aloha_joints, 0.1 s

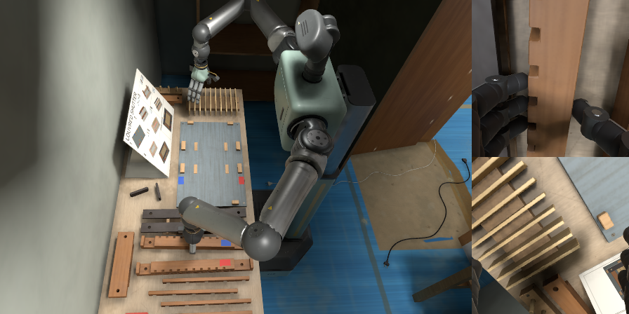R joints 114 69 -122 121 -78 3 80, 420 -365 155, -1 0 -100, 50 87 -1, 126, tips 0 -75 145, 23 74 147, 0 74 147, -23 74 147. L joints 94 62 -122 109 -60 -6 42, 443 350 31, 0 -4 -100, 3 100 -4, 38, tips 0 28 145, 23 -28 147, 0 -28 147, -23 -28 147. Torso joints 772. Base. Camera 414 855 1289, -10 -58 -81, -99 5 9
[1.634, 1.084, -2.126, 1.896, -1.055, -0.099, 0.735, 0.30, 0.000, 0.028, 0.145, 0.023, -0.028, 0.147, 0.000, -0.028, 0.147, -0.023, -0.028, 0.147, 1.982, 1.200, -2.123, 2.107, -1.359, 0.047, 1.392, 1.00, 0.000, -0.075, 0.145, 0.023, 0.074, 0.147, 0.000, 0.074, 0.147, -0.023, 0.074, 0.147, 0.772, 0.000, 0.000, 0.000]

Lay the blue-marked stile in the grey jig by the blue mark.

[1.635, 1.085, -2.126, 1.896, -1.055, -0.099, 0.734, 0.16, 0.000, 0.010, 0.138, 0.023, -0.018, 0.144, 0.000, -0.018, 0.144, -0.023, -0.018, 0.144, 1.982, 1.200, -2.123, 2.107, -1.359, 0.047, 1.392, 1.00, 0.000, -0.075, 0.145, 0.023, 0.074, 0.147, 0.000, 0.074, 0.147, -0.023, 0.074, 0.147, 0.772, 0.000, 0.000, 0.000]
